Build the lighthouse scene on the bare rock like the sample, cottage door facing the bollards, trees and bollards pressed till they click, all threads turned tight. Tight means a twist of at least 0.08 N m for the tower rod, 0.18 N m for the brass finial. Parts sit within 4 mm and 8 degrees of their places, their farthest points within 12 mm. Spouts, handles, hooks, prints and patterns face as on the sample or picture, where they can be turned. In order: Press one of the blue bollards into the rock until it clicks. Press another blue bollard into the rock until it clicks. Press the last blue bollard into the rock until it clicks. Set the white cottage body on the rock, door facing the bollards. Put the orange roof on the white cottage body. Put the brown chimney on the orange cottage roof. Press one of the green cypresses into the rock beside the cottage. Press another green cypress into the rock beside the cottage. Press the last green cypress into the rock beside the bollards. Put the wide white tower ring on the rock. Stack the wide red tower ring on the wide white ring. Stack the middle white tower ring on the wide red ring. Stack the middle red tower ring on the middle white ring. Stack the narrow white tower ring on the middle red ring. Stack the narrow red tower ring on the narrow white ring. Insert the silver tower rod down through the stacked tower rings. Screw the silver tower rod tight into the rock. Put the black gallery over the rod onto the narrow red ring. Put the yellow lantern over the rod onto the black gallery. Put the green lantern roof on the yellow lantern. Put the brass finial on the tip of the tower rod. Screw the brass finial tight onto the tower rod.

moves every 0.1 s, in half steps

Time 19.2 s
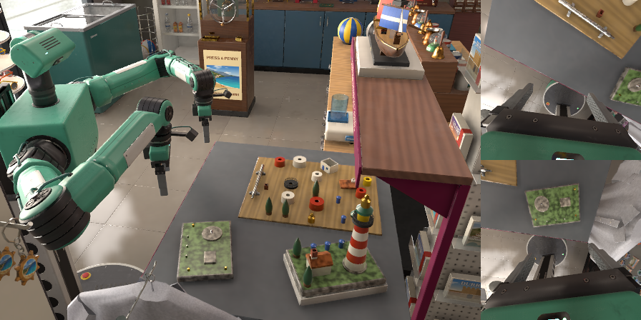C532 R443665482499600500511500401110e408624398 L462686589499600500512500401110e413640669

R498498501 L498498501
B500501498
B500503492
B500507484
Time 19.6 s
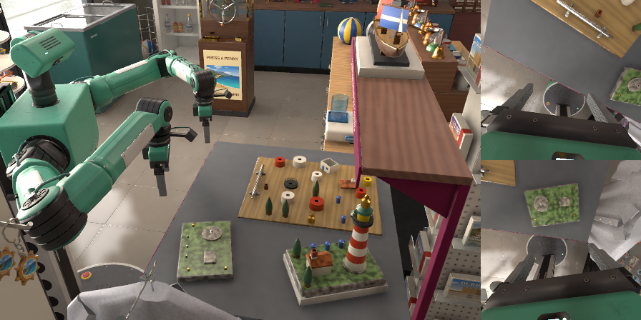C532 R442665481499600500510500400110e407624398 L463686588499600500511500401110e415640669

B500511475
B501514467
B501517460
B501519453
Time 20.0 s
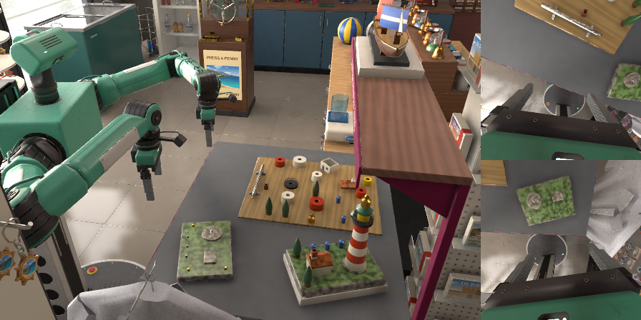C532 R435665476499600500499500400110e393624397 L467686580499600500500500400110e426640666

B501522446
B501525440
R497498502 B501528435
B502529430
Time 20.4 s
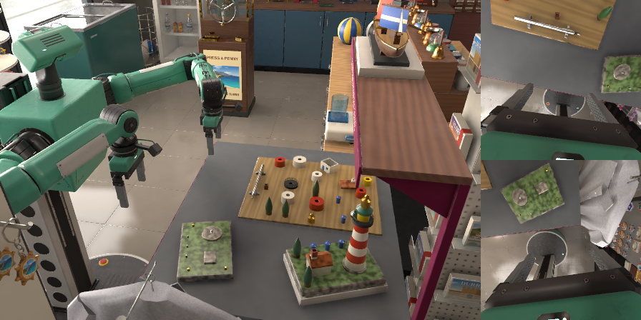C532 R421665469499600500481500402110e366624398 L472686566499600500482500402110e447640658

B503531426
B503533422
B502534419
B502534417
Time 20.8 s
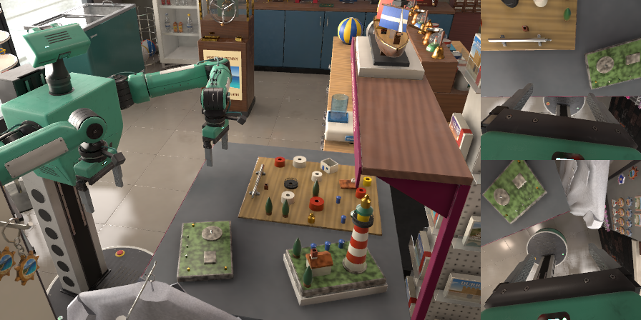C532 R403665464499600500458500409110e333624408 L474686546499600500459500409110e471640642

B503534417
B503535417
B503535417
B503534418
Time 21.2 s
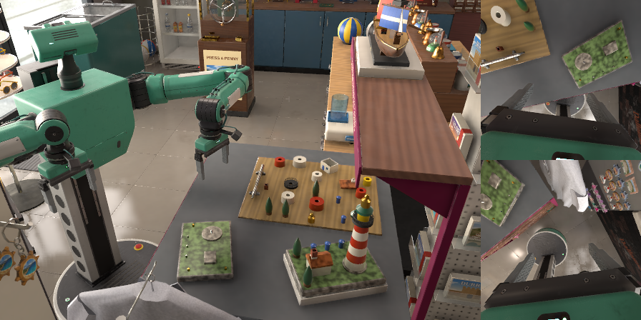C532 R382665463499600500437500422110e301624426 L472686525499600500438500422110e493640618

B503532421
B502531424
B502530428
B502528433
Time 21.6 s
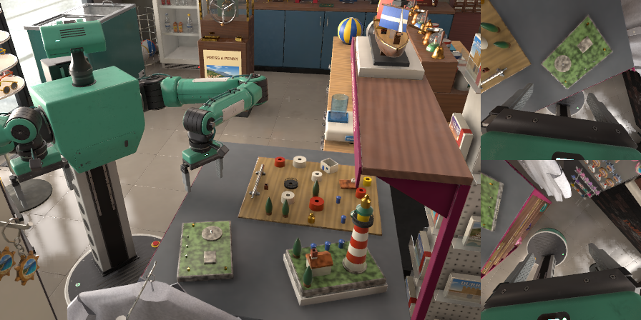C532 R364665467500600500421500439110e276624449 L465686507499600501422500438110e507640592

B501526438
B501523444
B501521451
B501518458
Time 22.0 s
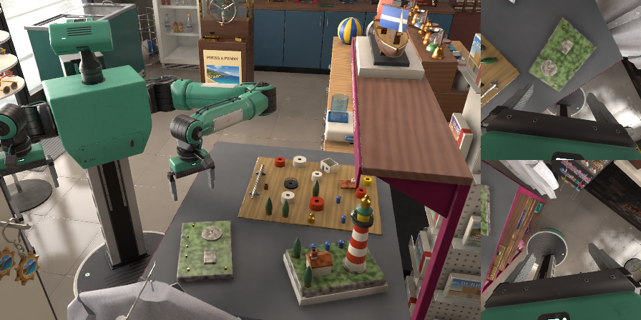C532 R352665472500600500412500452110e261624470 L458686495499600501413500451110e513640572

B501515464
B501511472
B500508481
B500504489
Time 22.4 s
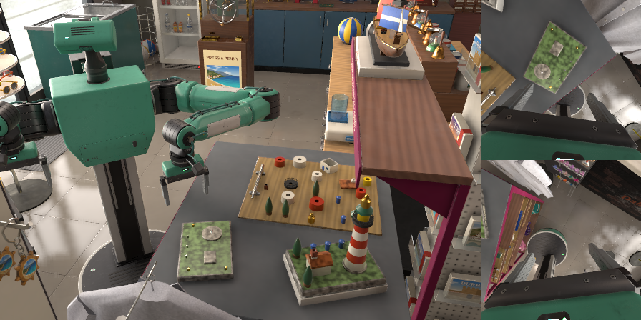C532 R346665475500600501409500459110e255624482 L454686490499600501409500458110e515640561

hold
hold
hold
hold
hold
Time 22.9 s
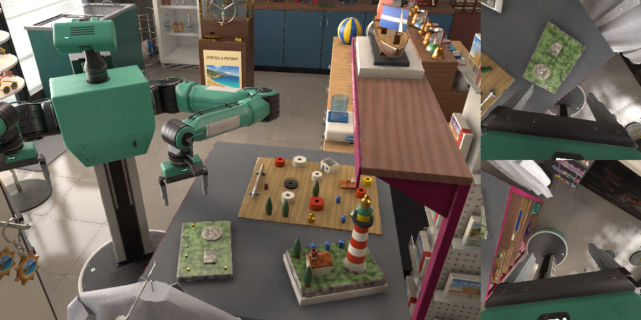C532 R346665475500600501409500459110e255624483 L454686490499600501409500458110e515640560

R518494494500498500500 L505478504
R538492485500496500500 L515462505
R563488473500492500500 L545472513
R582484466500490500500 L575496522500498500460
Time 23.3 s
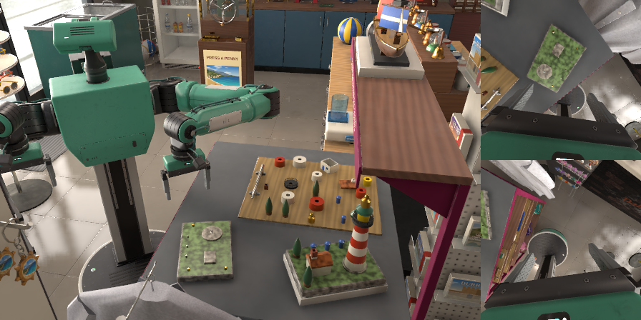C532 R353663471500600501410500456110e262621478 L458681491500600501409500458110e517638563

R594482462500488500500e587472459 L596516526500498500460
R594482462497488499500e591470466 L602526529500498500460
R590482460497488499500e590476469 L602530529500498500460
R586482462499488498500e590484471 L602530529500498500477
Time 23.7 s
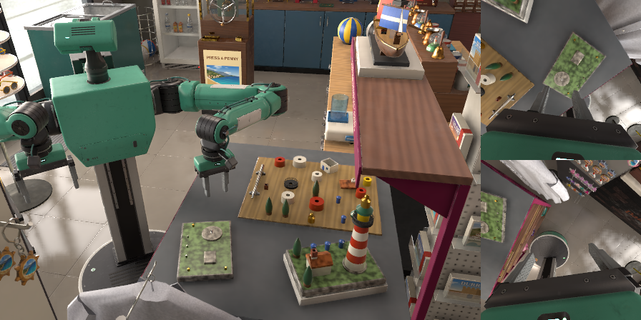C532 R373660462499600500414499449110e281615471 L479686496499600501410500457036e524643578

R577486465499490498500e580488479 L602528529
R564488470499492498500 L601528527
R545490478499494498500 L601528527499498498500e512512553
R530492487 L601528527
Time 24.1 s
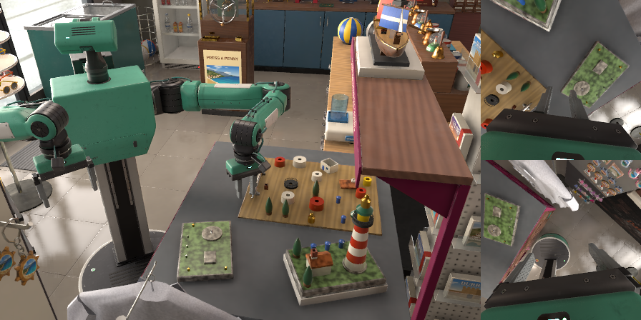C532 R388657455500600501418500443110e296613467 L502693502499600501410499456034e527646591

R513496495 L599528528499498498500
L598528526
L600528525500498500500
L600528525e502506527
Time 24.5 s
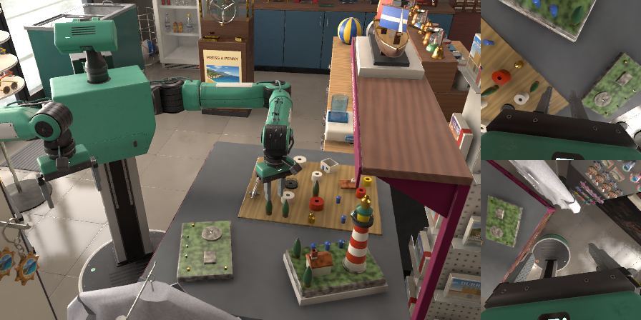C532 R390657455500600500418500443110e298613467 L524699507499600500411499455034e529650601

L601528527499498498500
R497498502500498500500 L601526527
L601528527499498498500
L600528525
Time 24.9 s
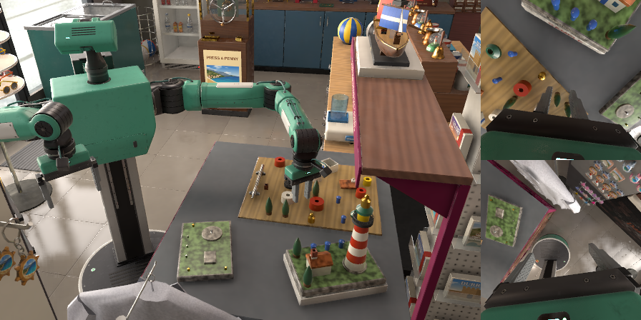C532 R390657455500600500418500442110e298613467 L547706513499600500411499454034e529651605

L600528525
L600528525501498497500e501502481
L600526525
L597526525499498498500
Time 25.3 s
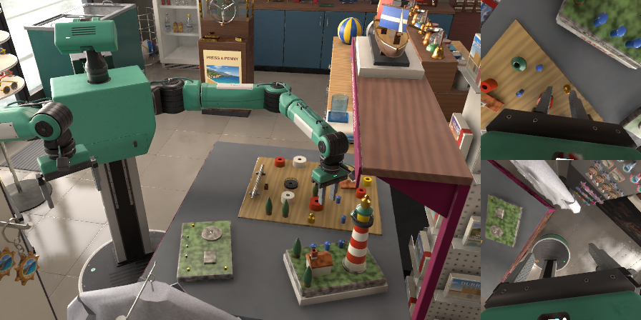C532 R390657455500600500418500442110e298613467 L569713519500600500412500453034e529653603

L585530523
L568534518500498500500
L540536509
L515536503
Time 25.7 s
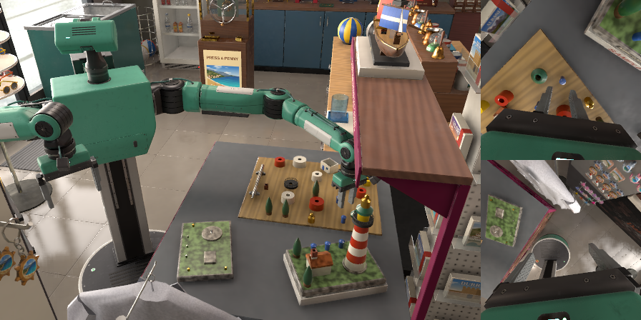C532 R390657455500600500418500442110e298613467 L585721523499600500412499452034e528656597

L500522500
hold
hold
hold
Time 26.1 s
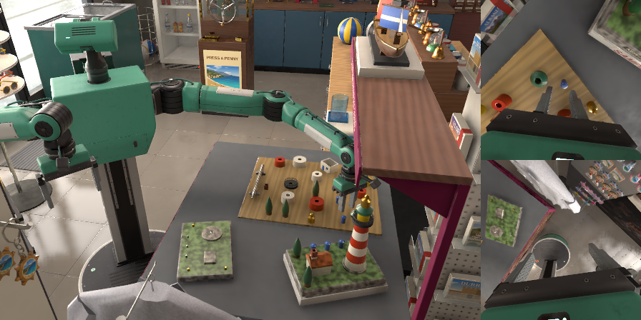C532 R390657455500600500418500442110e298613467 L585724522499600500412500452034e528657597

hold
R496498500 L496496500
R494496501 L493494500
hold
hold
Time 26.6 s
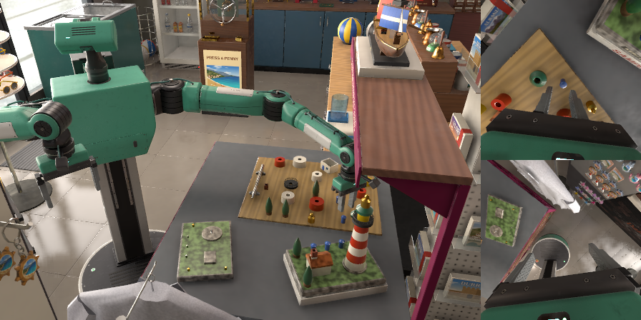C532 R389657455500600500418500442110e297613467 L584723522500600500412500452034e528657597

hold
L494510497
L492526493
L492540493
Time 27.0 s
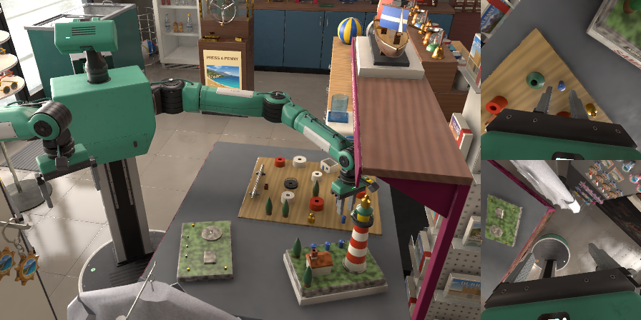C532 R389657455500600500418500442110e297613467 L584728521499600500412500452034e528659596

L494546497499500498500
L496540500e498512485
L497530502
L496514500
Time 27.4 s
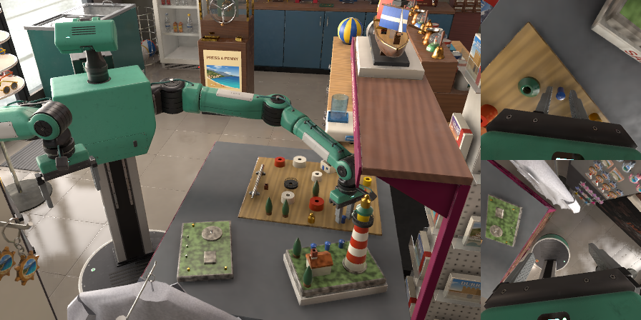C532 R389657455500600500418500442110e297613467 L583736521500600500412500452034e528661595

hold
L498496501
L498496501500500500466
hold
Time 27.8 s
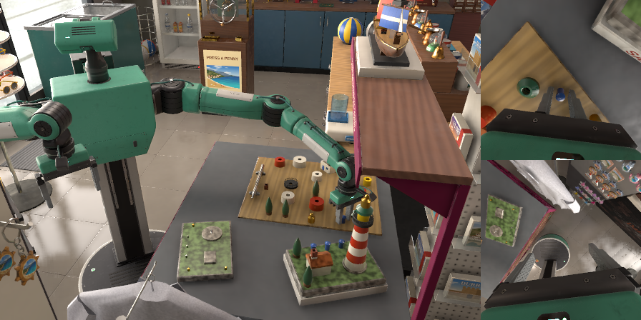C532 R389657455500600500418500442110e297613467 L583736521500600500412500452019e527662595

hold
hold
L497492502
L497474502
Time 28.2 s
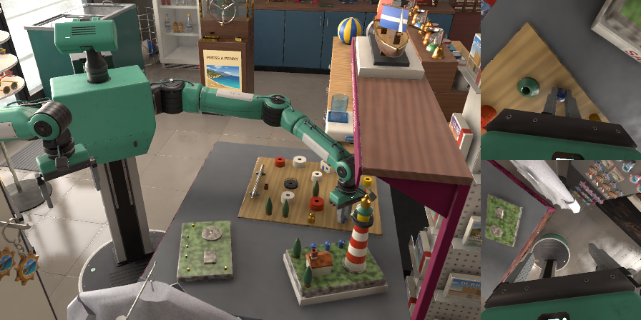C532 R389657455500600500418500442110e297613467 L583736521500600500412500452016e527661595

L488454500
L459450489
L427458477
L407474471
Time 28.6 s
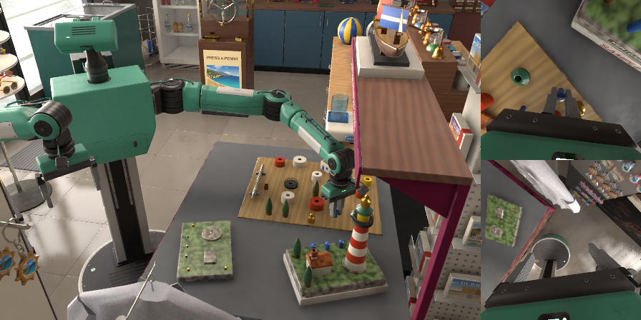C532 R389657455500600500418500442110e297613467 L573727517501600500412500452016e528658599

L395486466e501494506
L392492465e501492497
L391492463
L390492466
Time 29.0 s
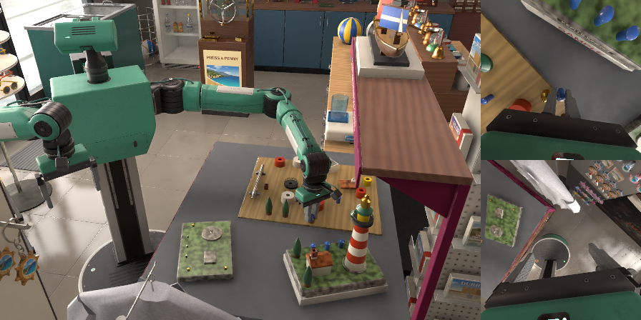C532 R389657455500600500418500442110e297613467 L550725510500600500412500452016e529657601

L390490466
L391492463
L391492463e496496461
L392492465
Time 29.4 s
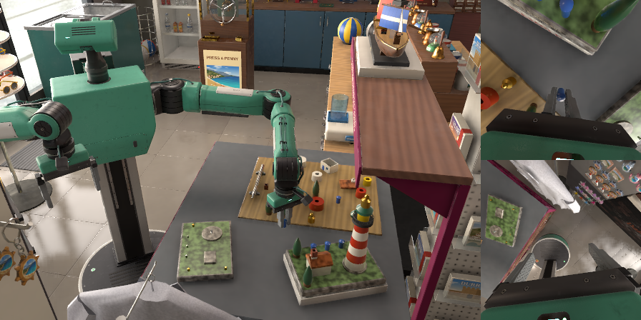C532 R389657455500600500418500442110e297613467 L527724502500600500412500452016e528657596

L392490465
L392492465
L392494465
L392494465e485500437
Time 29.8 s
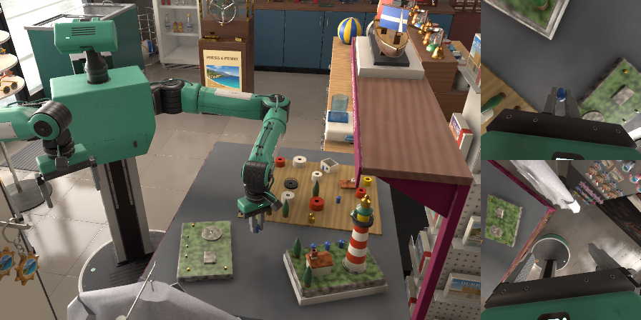C532 R389657455500600500418500442110e297613467 L504723494500600500412500452016e526657587

L392492465500500500500e481494430
L394490464
L394492464
L392492465
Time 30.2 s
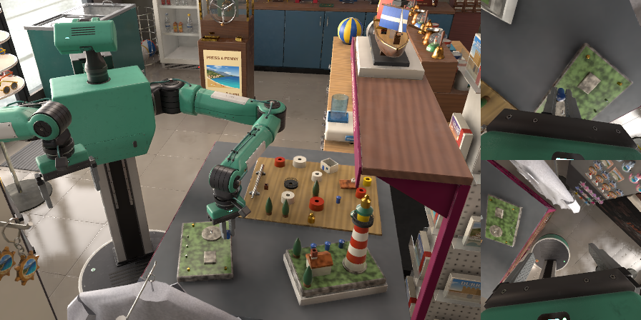C532 R389657455500600500418500442110e297613467 L481721486500600500412500452016e522657573

L392492465
L394492464e459500422
L398494467e455500422
L412500472e458506434
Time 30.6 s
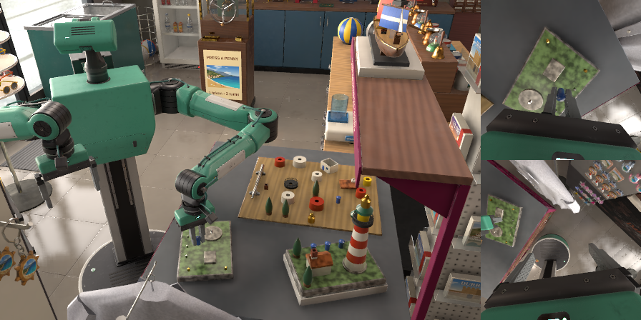C532 R389657455500600500418500442110e297613467 L459720479500600500412500452016e514657557

L432510479e468508452
L461522488e479512471
L482532497
L496520500
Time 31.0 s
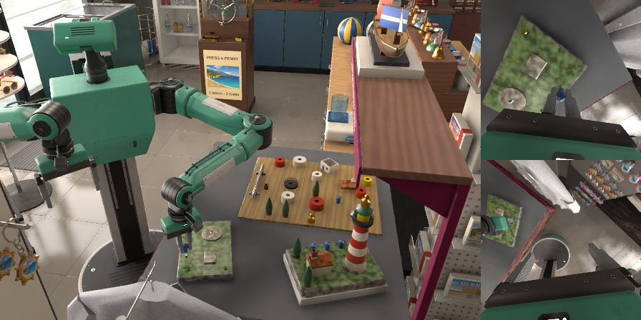C532 R389657455500600500418500442110e297613467 L451726476500600500412500452016e509660550

L499510503
hold
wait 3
L502498503
L502500503
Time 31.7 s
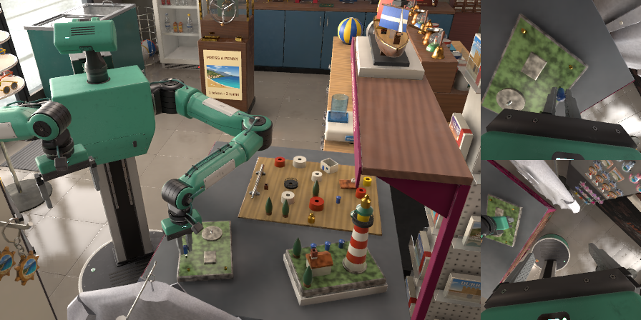C532 R389657455500600500418500442110e297613467 L451726476500600500412500452016e509661550

L502500503
hold
hold
hold
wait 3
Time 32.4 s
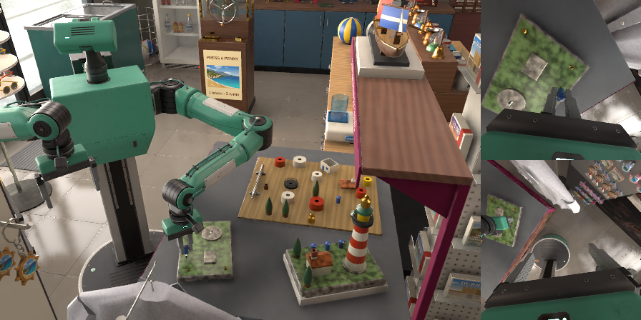C532 R389657455500600500418500442110e297613467 L452726476500600500412500452016e509661550

L498510504
L495520507
L497524506
L499524505
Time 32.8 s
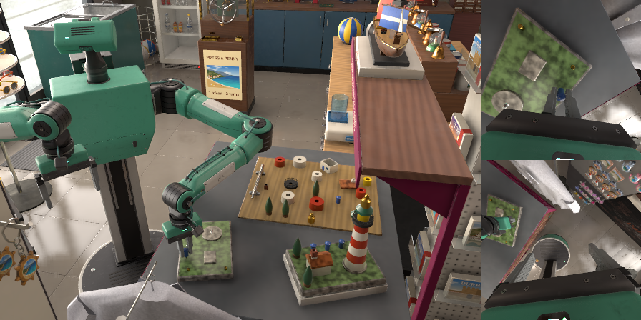C532 R389657455500600500418500442110e297613467 L451731477500600500412500452016e509663550

L499524503
L499524503
L499524503
L499532503502500499500
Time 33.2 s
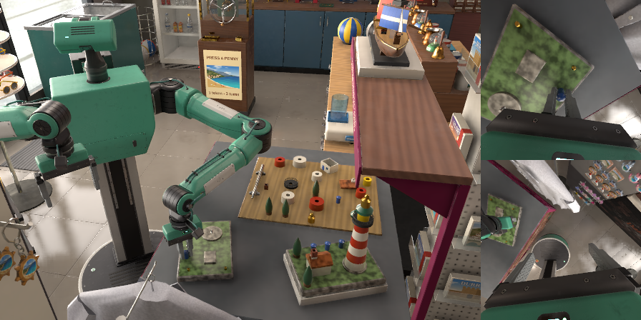C532 R389656455500600500418500442110e297613467 L451733477500600499412500452016e509664550

L501534502
hold
hold
hold
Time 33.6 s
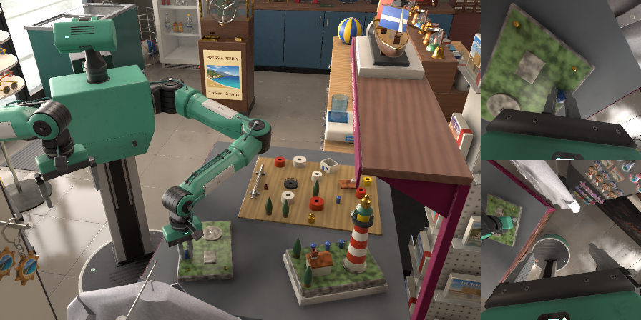C532 R389657455500600500418500442110e298613467 L451734477501600500412500452016e508665550

L499510503
L499496503
L499494503
hold
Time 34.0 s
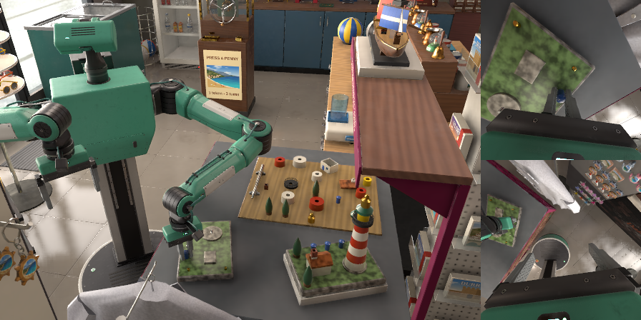C532 R389657454500600500418500442110e298613467 L451734477500600500412500452016e508665550

hold
hold
L499494503500500500514
hold
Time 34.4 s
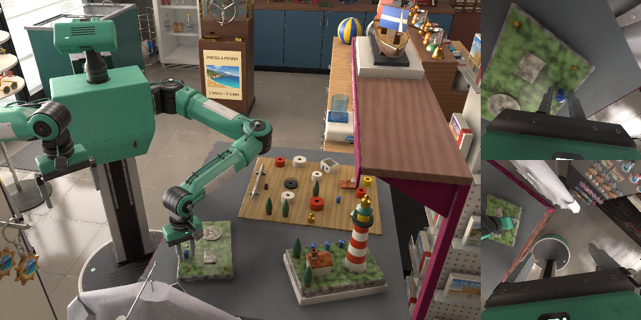C532 R389657455500600500418500442110e297613467 L451733477500600500412500452030e509665550

L499496503
R499500503
L498496501
L499476503
L502454503e504472500
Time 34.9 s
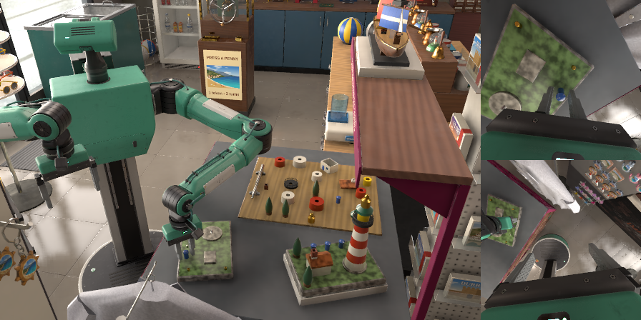C532 R389657455500600500418500442110e297613467 L451731477500600500412500452030e509664550

L513434506
L528426509500500500504
L561446518
L590474524
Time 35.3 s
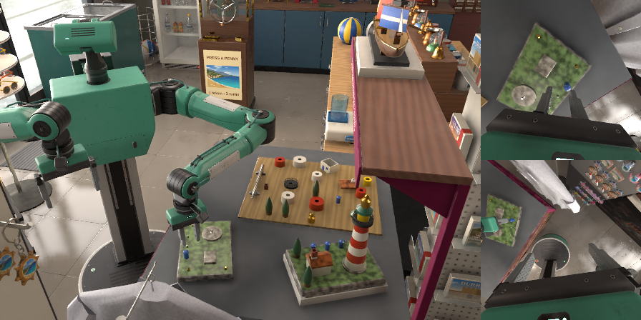C532 R389657455500600500418500442110e297613467 L458718479501600500412500452034e513657555

L605492530e538496566
L607498529e533492562
L607502529
L607504529
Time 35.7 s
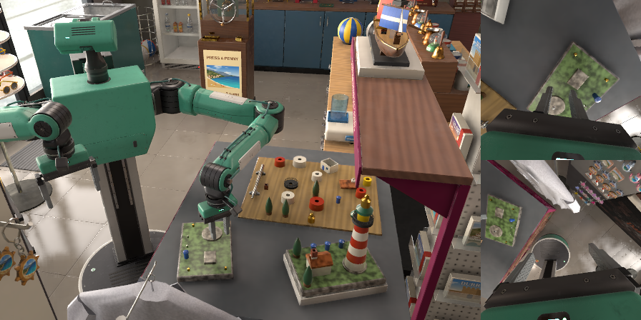C532 R389657455500600500418500442110e297613467 L481718485500600500412500452034e521656569

L607500529
L606502531
L603502535e517498553
L603502538e514496548
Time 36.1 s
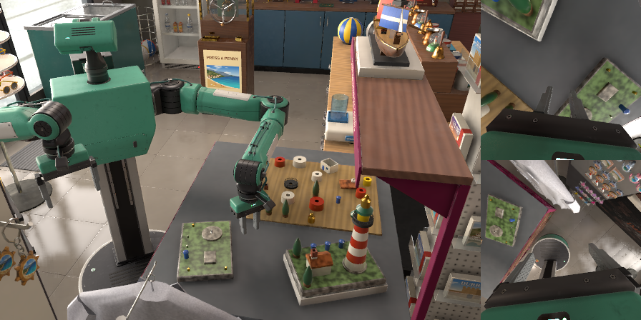C532 R389657455500600500418500442110e297613467 L504718491500600500412500452034e525656582

L600500542e512496549
L597500548e511498551
L596500551e509500548
L594500554500500500500e507500549
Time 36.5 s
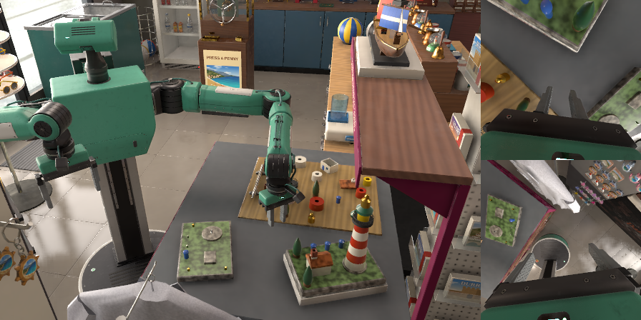C532 R389657455500600500418500442110e297613467 L526719501500600500412500452034e528655594

L590500559e506498550
L588502565e505498548
L586502568
L582500570
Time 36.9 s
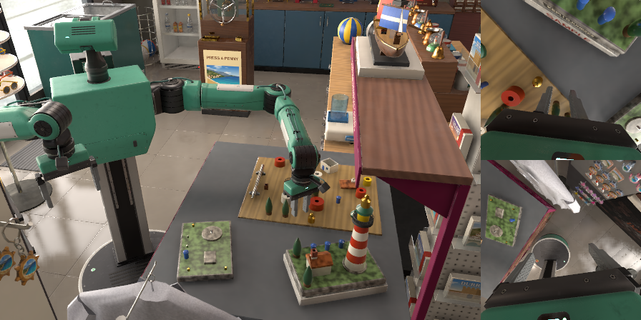C532 R389657455500600500418500442110e297613467 L546720514500600500412500452034e529655606

L581500573
L578500575
L576502576
L576500576
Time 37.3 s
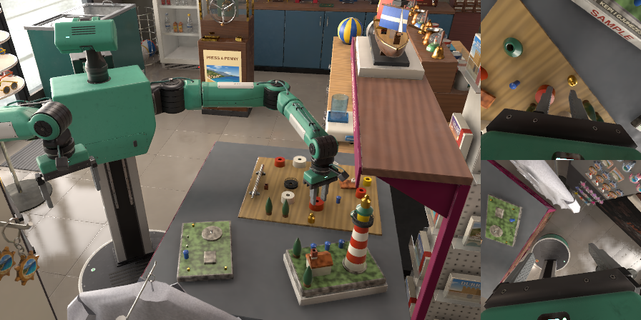C532 R389657455500600500418500442110e297613467 L564720530500600500412500452034e529655617

L578500575
L575502574
L565508564e500496512
L550512550
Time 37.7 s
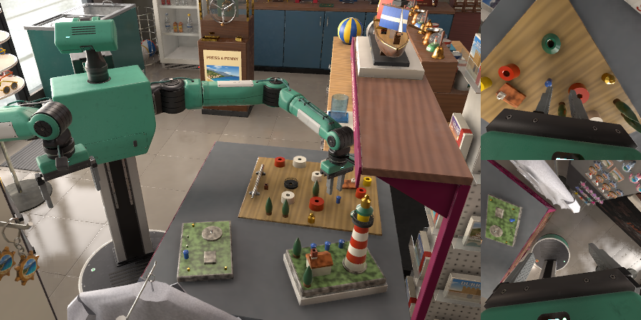C532 R389657455500600500418500442110e297613467 L580722546500600500412500452034e528655623

L528524528
L510532513
L500522504500500500500
L498506501
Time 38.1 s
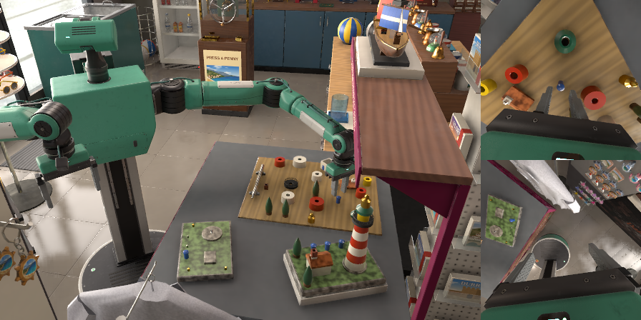C532 R389657455500600500418500442110e297613467 L584728549500600500412500452034e528656623

hold
hold
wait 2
L496496500
L495496499
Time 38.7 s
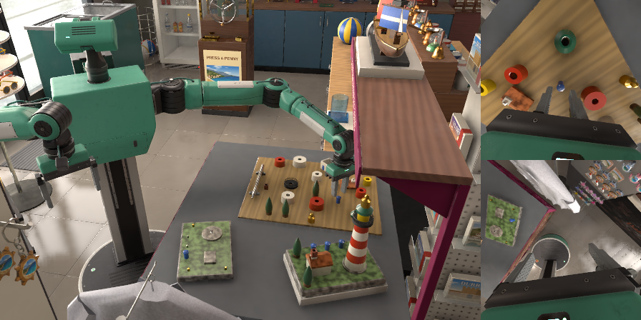C532 R389657455500600500418500442110e297613467 L584728549500600500412500452034e528656623

hold
hold
hold
L500514500
